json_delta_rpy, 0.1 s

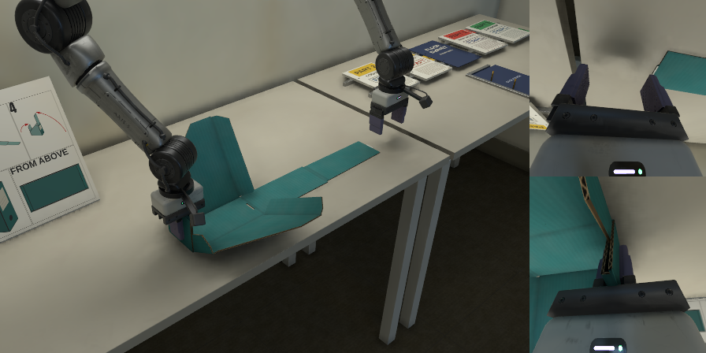R 37 -227 35, 0 0 -100, -18 -98 0, 9. L 157 436 51, 0 3 -100, -18 -98 -3, 82. Base. Camera 745 -829 781, -52 65 -56, 78 63 0

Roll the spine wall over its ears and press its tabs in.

{"right": {"grip": 0.00}, "left": {"position": {"x": 0.8, "y": -2.6, "z": -12.8}}}
